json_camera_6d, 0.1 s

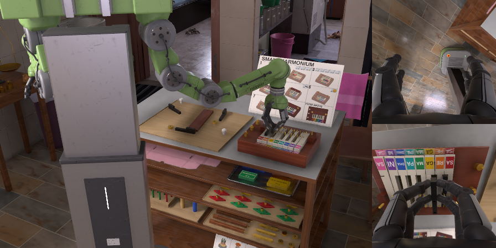R 376 10 1764, 2 90 43, -86 -21 47, 7, tips 18 -12 145, 18 11 145, -18 11 145, -18 -11 145. L -642 -135 1875, 3 89 45, 100 -4 0, 126, tips 18 74 147, 18 -74 147, -18 -74 147, -18 74 147. Base. Camera 1715, -4 -89 -45
{"right": {"position": [0.376, 0.010, 1.764], "rotation": [-0.518, 0.377, -0.768, -0.855, -0.208, 0.475], "gripper": 0.007, "thumb": [0.018, -0.012, 0.145], "index": [0.018, 0.011, 0.145], "middle": [-0.018, 0.011, 0.145], "ring": [-0.018, -0.011, 0.145]}, "left": {"position": [-0.642, -0.135, 1.875], "rotation": [-0.022, -0.450, 0.893, 0.999, -0.039, 0.004], "gripper": 0.126, "thumb": [0.018, 0.074, 0.147], "index": [0.018, -0.074, 0.147], "middle": [-0.018, -0.074, 0.147], "ring": [-0.018, 0.074, 0.147]}, "base": [0.000, 0.000, 0.000]}

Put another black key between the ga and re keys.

{"right": {"position": [0.376, 0.011, 1.765], "rotation": [-0.522, 0.372, -0.768, -0.853, -0.210, 0.478], "gripper": 0.000, "thumb": [0.018, -0.001, 0.140], "index": [0.018, -0.005, 0.138], "middle": [-0.018, -0.004, 0.138], "ring": [-0.018, 0.004, 0.138]}, "left": {"position": [-0.642, -0.135, 1.875], "rotation": [-0.022, -0.451, 0.892, 0.999, -0.040, 0.004], "gripper": 0.126, "thumb": [0.018, 0.074, 0.147], "index": [0.018, -0.074, 0.147], "middle": [-0.018, -0.074, 0.147], "ring": [-0.018, 0.074, 0.147]}, "base": [0.000, 0.000, 0.000]}
